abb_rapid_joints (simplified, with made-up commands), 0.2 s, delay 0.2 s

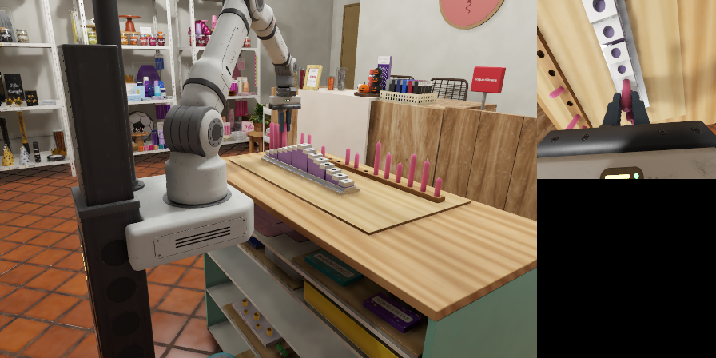R joints -35 35 88 0 56 -43, 545 341 153, 1 0 -100, -98 20 -1, 15. Torso joints 536. Base. Camera -245 -820 409, 50 81 -31, 85 -52 1
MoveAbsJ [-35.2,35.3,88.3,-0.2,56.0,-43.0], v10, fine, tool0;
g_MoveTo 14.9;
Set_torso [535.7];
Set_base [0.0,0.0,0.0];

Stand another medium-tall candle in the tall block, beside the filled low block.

MoveAbsJ [-35.2,36.0,88.9,-0.1,54.8,-54.2], v30, fine, tool0;
g_MoveTo 9.2;
Set_base [0.1,0.0,0.0];
